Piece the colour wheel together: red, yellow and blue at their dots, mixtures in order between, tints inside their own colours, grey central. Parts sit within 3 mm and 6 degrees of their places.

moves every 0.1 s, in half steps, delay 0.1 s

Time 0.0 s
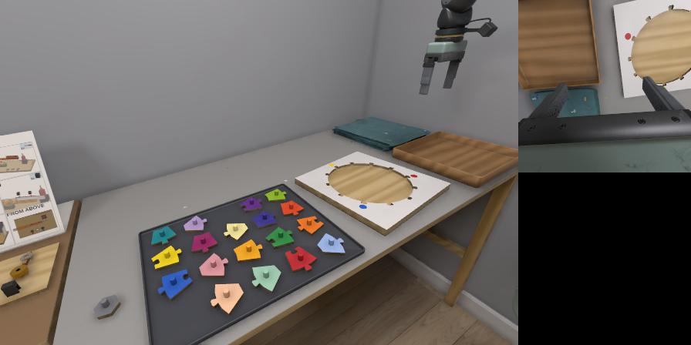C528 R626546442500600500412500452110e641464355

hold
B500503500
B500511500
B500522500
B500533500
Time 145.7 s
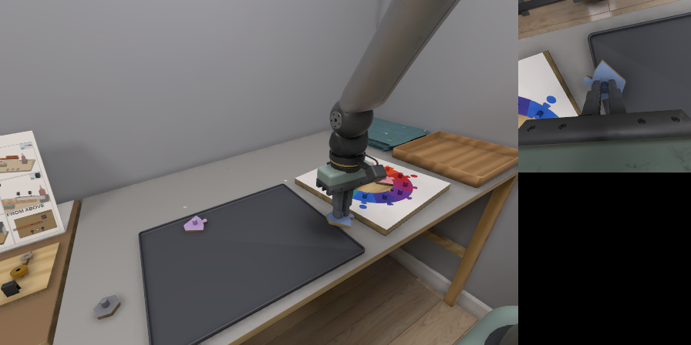C528 R539596367500600500405500469011e560465316

R538498550502574501500
R536500548501574498500
R535500547501572498500
R534500544500572500500
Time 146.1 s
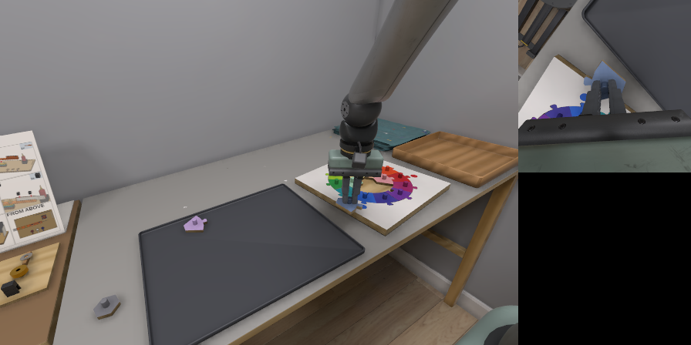C528 R547596378500600500403500525011e559468320

R534500544500572500500
R535502545500572500500
R535500547503572499500
R536500548503574499500
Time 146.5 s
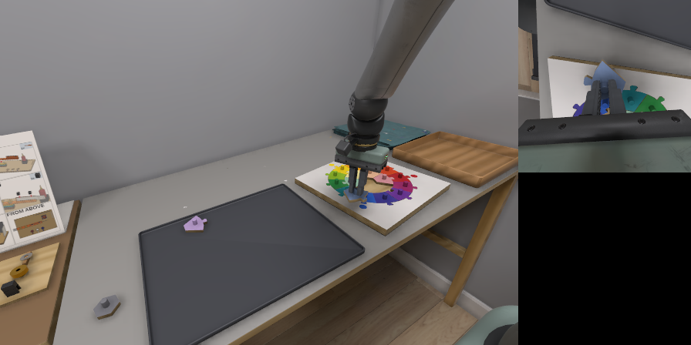C528 R555596388500600500431500572011e557471325

R536500548500574500500
R539504553500572500500
R542508556500570500500
R542516556500564500500
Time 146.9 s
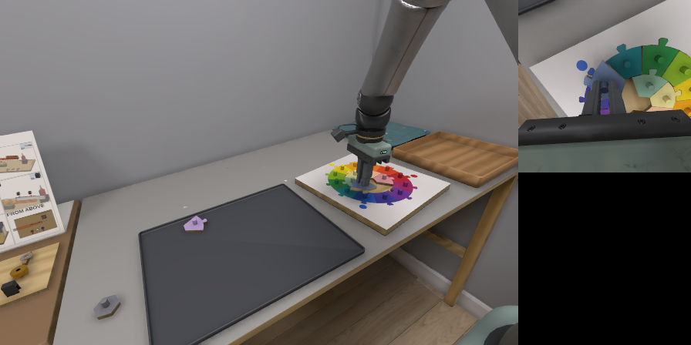C528 R563596399500600500480500598011e555476332

R540526554502554501500
R528530538503534499500
R515528517501514498500
R504518506500504500500
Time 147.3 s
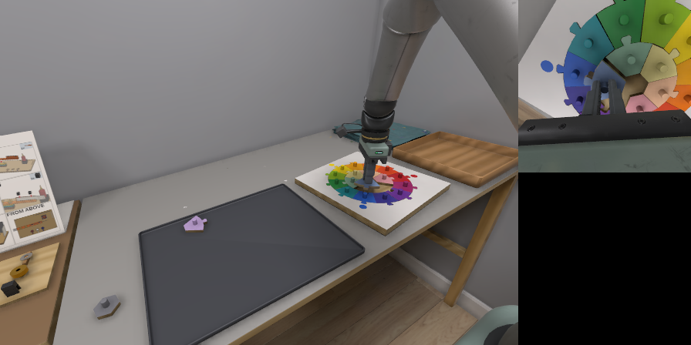C528 R570602408500600500514500599011e554484341

R501506503
hold
hold
R500504500
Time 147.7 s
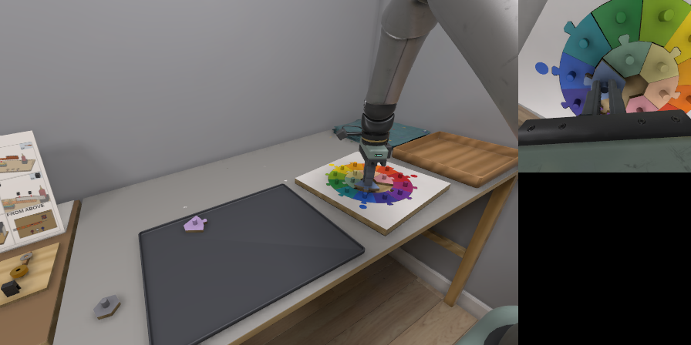C528 R571603409500600500515500599011e554485343

R500508500
R500512500
R500512500
R500512500
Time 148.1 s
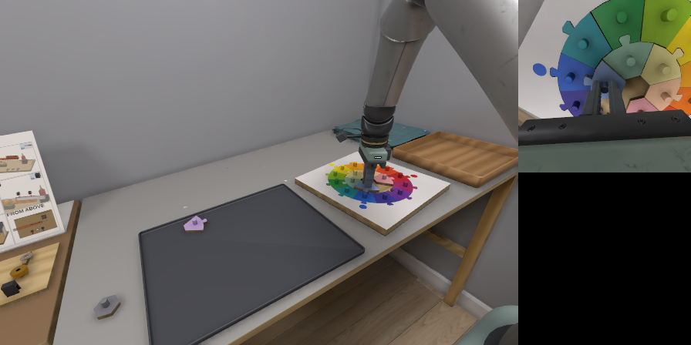C528 R571605409500600500515500599011e554486344

R498512499
hold
R500502500
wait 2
R500500500500500500521
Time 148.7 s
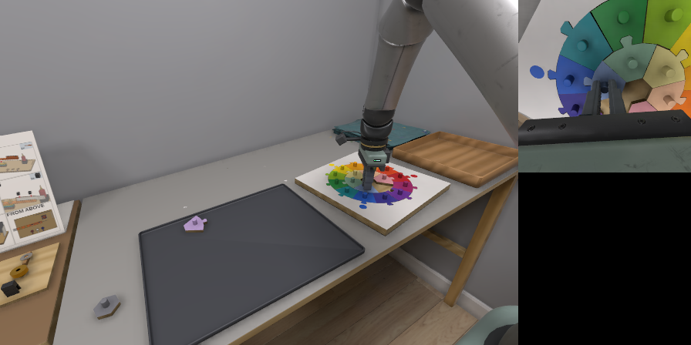C528 R571607409500600500515500599011e554487345

hold
hold
hold
R498490499
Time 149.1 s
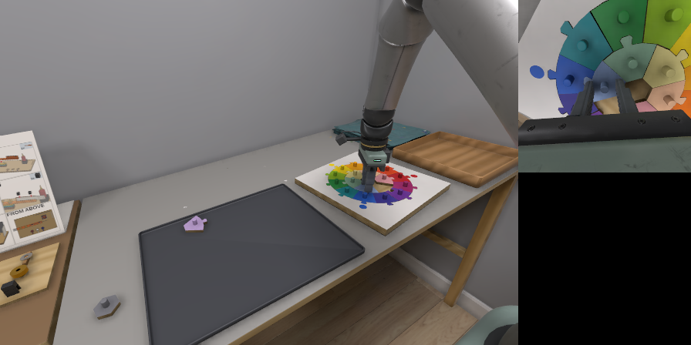C528 R571607409500600500515500599032e554487345

R494474498e506484485
R474458494500496500500
R444450488500488500500
R416458482500482500500
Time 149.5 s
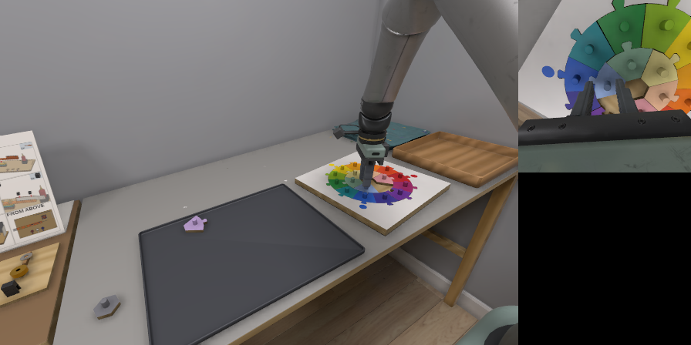C528 R567601408500600500513500599032e554484342

R403476479500476500500
R397492477500472500500
R393498475500468500500
R393500475500466500500
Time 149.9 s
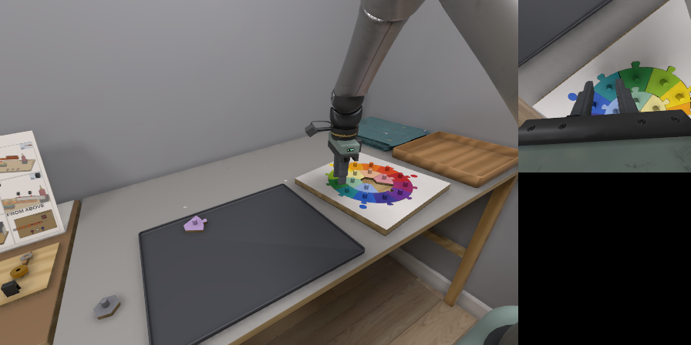C528 R545596403500600500493500600032e547480334

R393500475500464500500
R393500475500462500500
R393500475500460500500
R393500477500460500500
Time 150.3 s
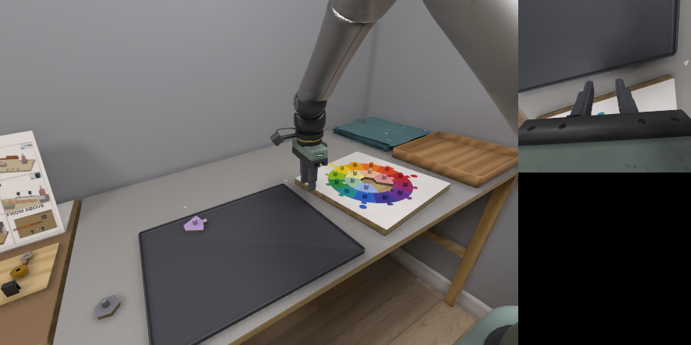C528 R522596398500600500466500594032e539480330

R393500477500460500500
R393500477499458502500
R393500475499458502500
R395500476500460500500
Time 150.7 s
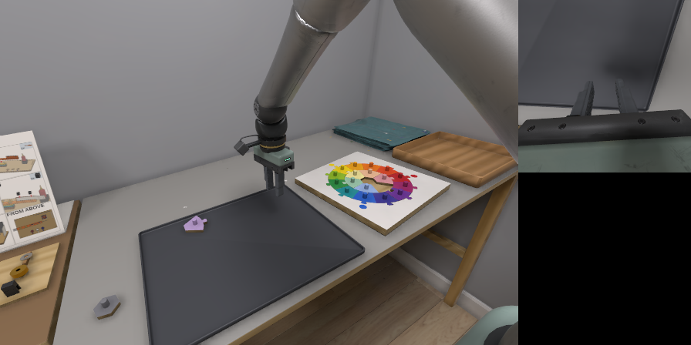C528 R498596393500600500438500578032e531483328

R395502476500462500500
R393500477500464500500
R393500475500466500500
R393502475500468500500
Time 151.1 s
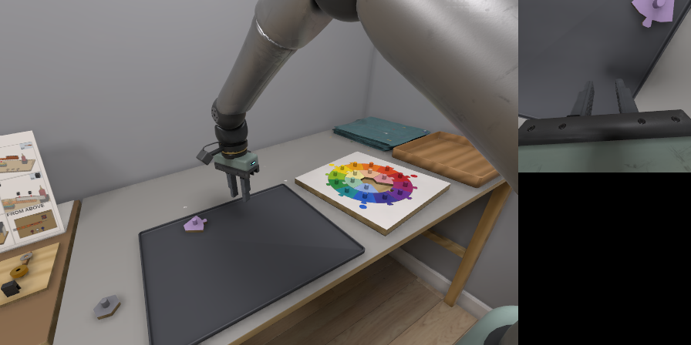C528 R474596388500600500418500558032e522488327

R394504478500470500500
R401512478499474502500
R414524482499480502500
R436532486502488501500
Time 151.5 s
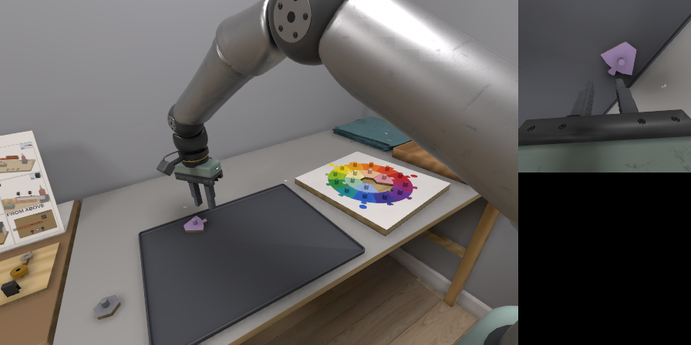C528 R452598383500600500408501539032e512498326

R464534492502494501500
R486524496
hold
hold
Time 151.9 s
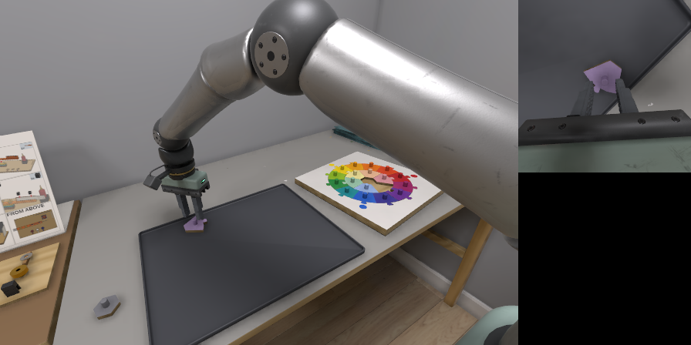C528 R445604381500600500406500535032e506506327

hold
hold
R500514500
R499528502500500500492
R499528502
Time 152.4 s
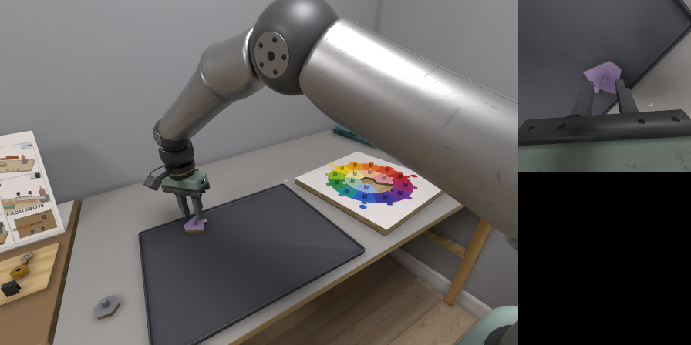C528 R445605381500600500406500535032e506506327

R500518500
R501510498
R500504500
hold
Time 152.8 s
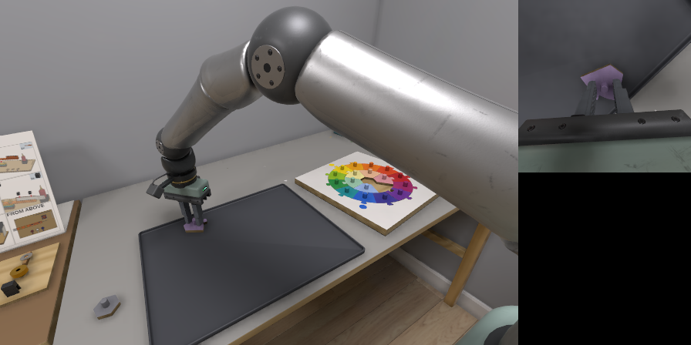C528 R445609381500600500406500535024e505509328

R500498500500500500476
hold
R500500500
hold
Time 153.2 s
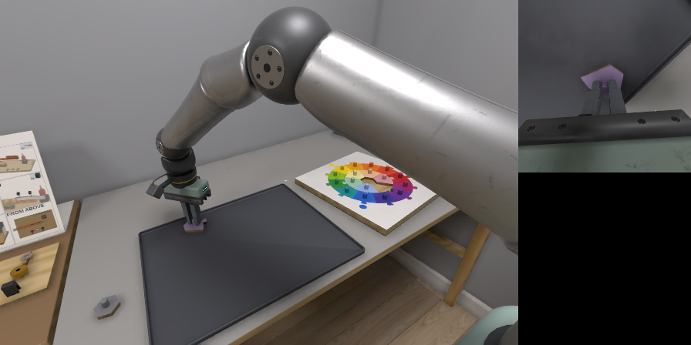C528 R445609381500600500406500535011e505509328

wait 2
R504480502
R512460503500502500500
R538446507500506500500
R566446514498512499500
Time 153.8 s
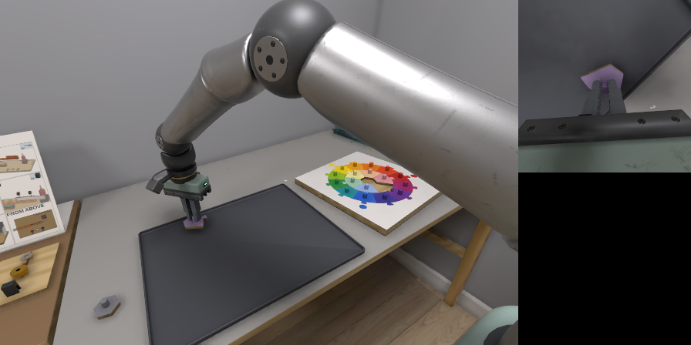C528 R446605381500600500406500535011e507506327

R587458519498520499500
R600478520500524500500
R607492523500528500500
R609498524500532500500
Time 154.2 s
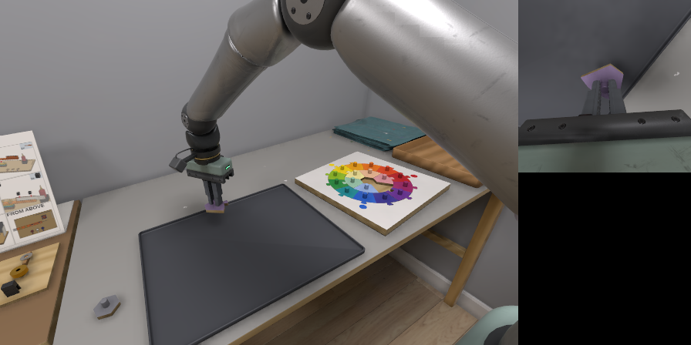C528 R464596385500600500412500548011e517493326

R607500523498534499500
R608500521499536497500
R607500523501538498500
R607500523500538500500
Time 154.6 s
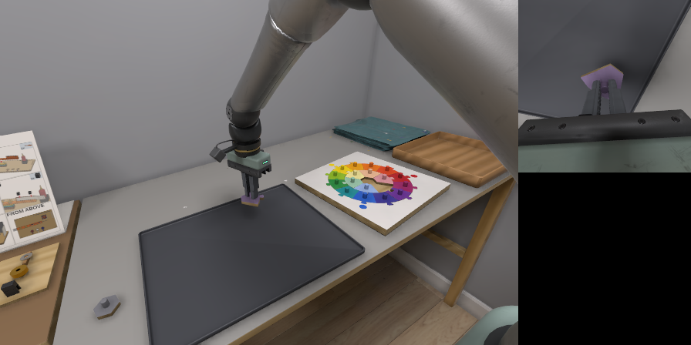C528 R488596390500600500427500569011e526485327

R609498524500540500500
R609500524500540500500
R607500523500540500500
R607500523499542497500
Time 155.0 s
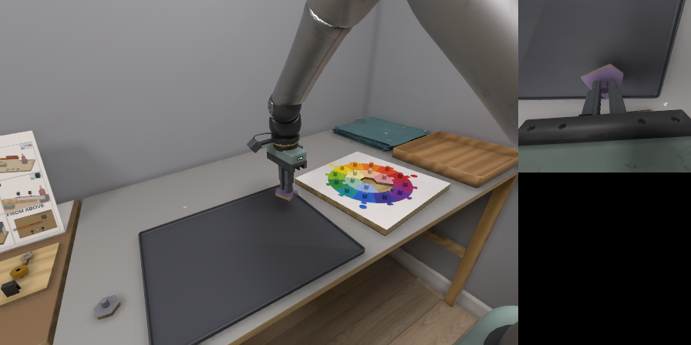C528 R512596395500600500451500587011e535481328

R607500523499542497500
R607500523500540500500
R610500522500538500500
R608500521501536498500
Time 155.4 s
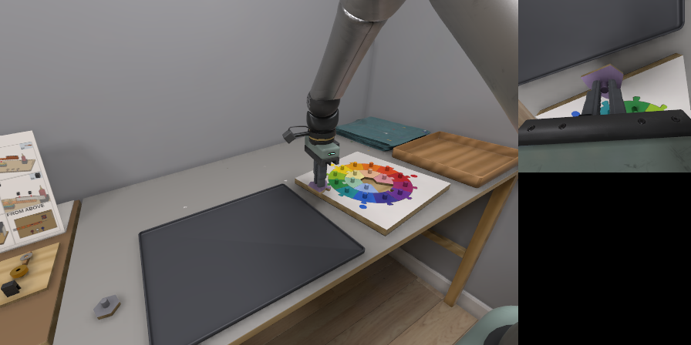C528 R536596400500600500481500598011e542479331

R607500523501534498500
R609500524500532500500
R607502523500530500500
R606506522500528500500
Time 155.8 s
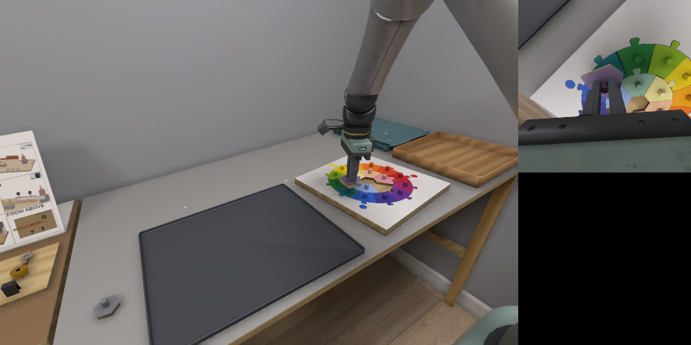C528 R560596405500600500507500600011e550480336

R596516520500522500500
R581526519501516498500
R549530512
R522530505500504500500
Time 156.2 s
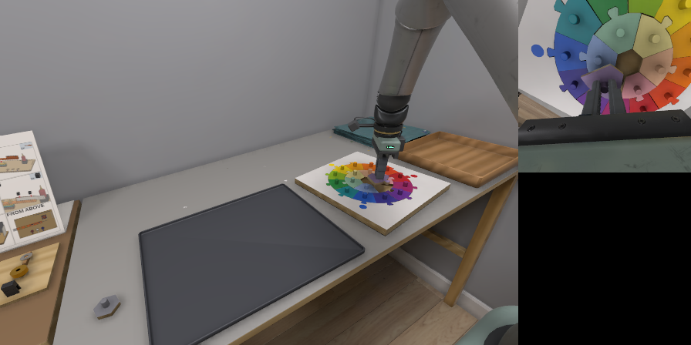C528 R580599409500600499524500597011e558484343

R508518501
hold
hold
hold
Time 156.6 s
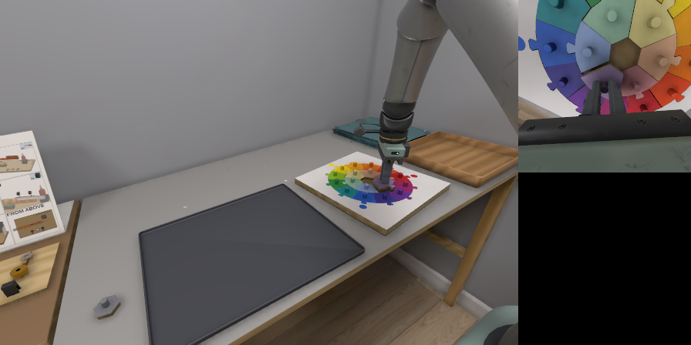C528 R584603410500600499526500597011e559486345

R500504500
R500508500
R500512500
R500514500
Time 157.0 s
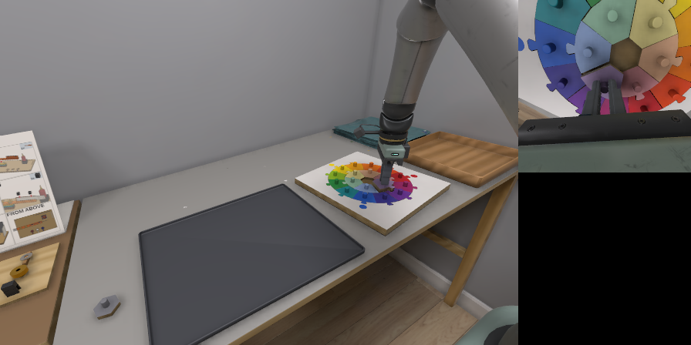C528 R584604410500600499526500597011e559487346

R500514500
R498512499
hold
hold
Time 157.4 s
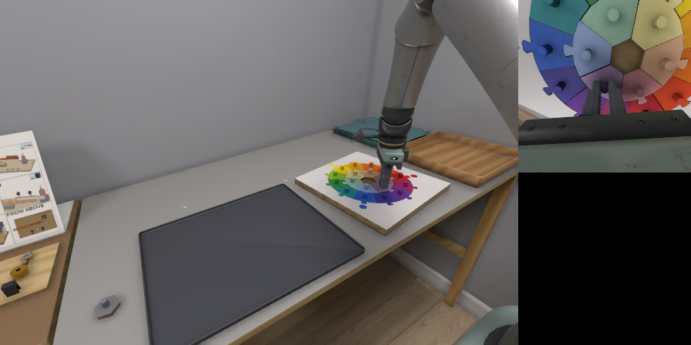C528 R584607410500600500526500597011e559488347

R500500500500500500521
hold
hold
hold
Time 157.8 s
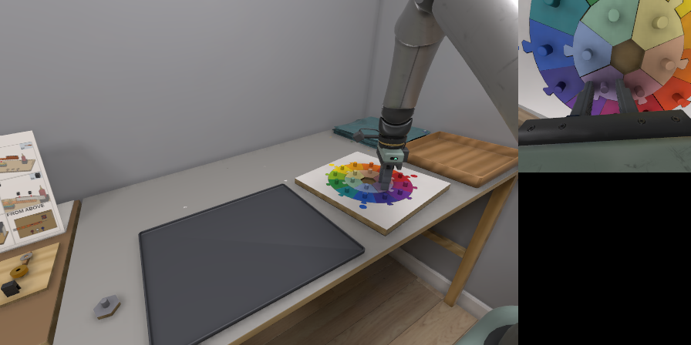C528 R584607410500600500526500597032e559488347

R500498500
R496482498
R487464495500498500500
R463454480500494500500
R438452468500492500500
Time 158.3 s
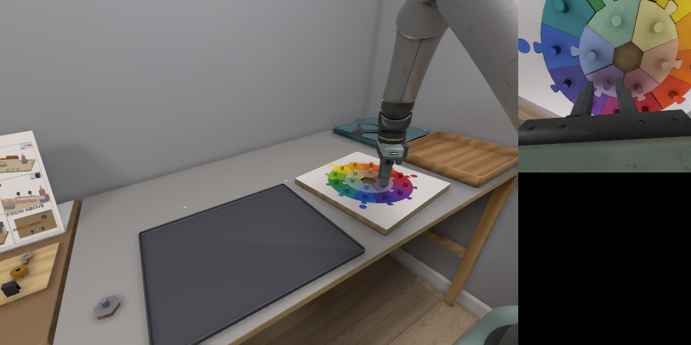C528 R581602409500600500525500597032e558486345

R418466457500488500500
R407484453500484500500
R403496453500482500500e475476457
R403498451500480500500
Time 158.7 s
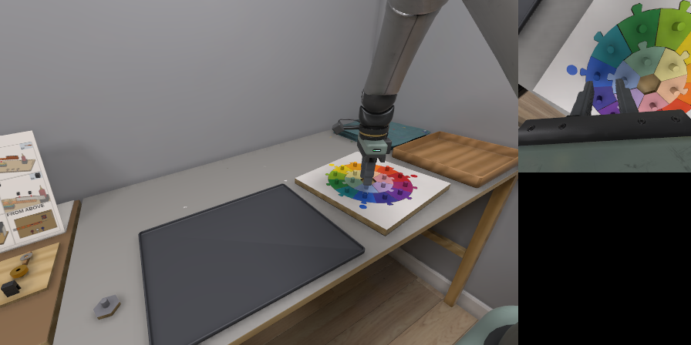C528 R563596399500600500515500599032e552478334

R403500451500478500500
R402500450500478500500
R403500451497478501500
R403500451497476501500
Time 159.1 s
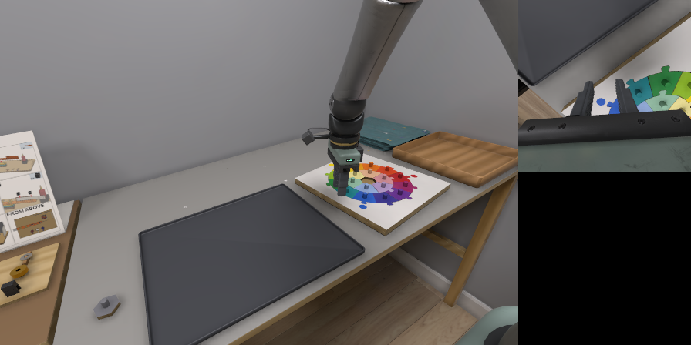C528 R541596389500600501498499600032e546474325

R403502451500474500500
R402500450500474500500
R402500450500474500500
R403500451500472500500
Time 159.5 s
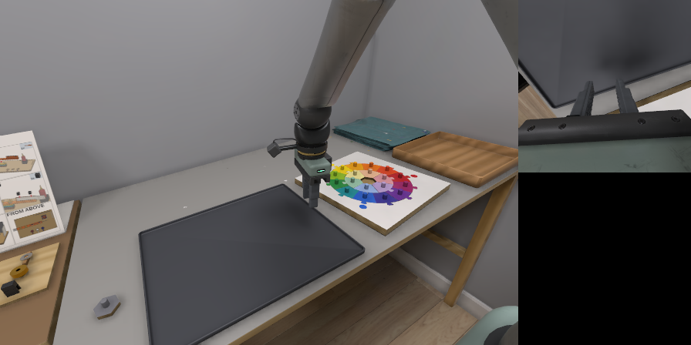C528 R520596378501600500479500598032e539473318

R403500451499472502500
R402500450499472502500
R403500451500472500500
R402500448500472500500
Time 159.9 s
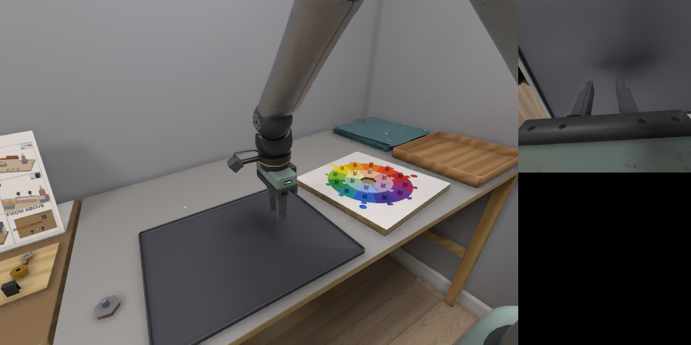C528 R498596367500600500458500591032e532473312

R403500451500472500500
R403500451500472500500
R403500451499474502500
R402500450499474502500
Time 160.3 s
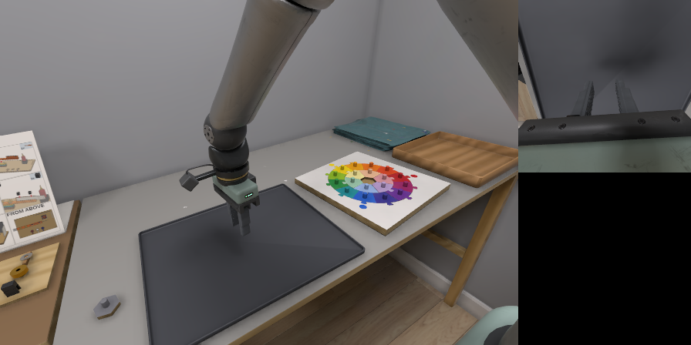C528 R477596356501600500440500580032e524476308

R402500450500474500500
R402502450500474500500
R403502451500476500500
R403500451499478502500
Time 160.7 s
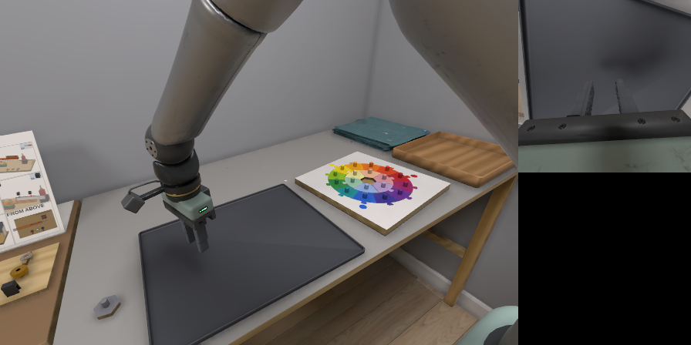C528 R455596345501600500425501567032e515482304

R403500451499478502500
R403500451500480500500
R403504451500482500500
R403508451501484503500
